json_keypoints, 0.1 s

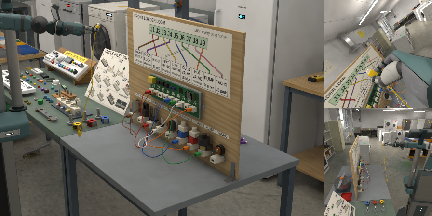R 224 506 611, -27 95 -18, 96 26 -5, 5, tips 15 32 124, 16 60 125, 7 45 63. Base. Camera 2318 -42 995, -87 36 -33, 38 92 -1
{"arm": {"points": [256.1, 392.6, 632.2, 211.8, 502.8, 611.5, 235.8, 509.4, 610.2], "thumb": [15.3, 32.2, 124.3], "index": [15.6, 59.5, 125.4], "middle": [6.5, 44.6, 63.1]}, "base": [0.0, 0.0, 0.000]}

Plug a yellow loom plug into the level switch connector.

{"arm": {"points": [256.7, 392.9, 632.2, 214.6, 503.7, 611.2, 233.9, 509.0, 610.3], "thumb": [16.7, 47.2, 119.4], "index": [18.5, 44.1, 119.6], "middle": [6.5, 44.7, 63.1]}, "base": [-48.9, 0.6, -0.025]}
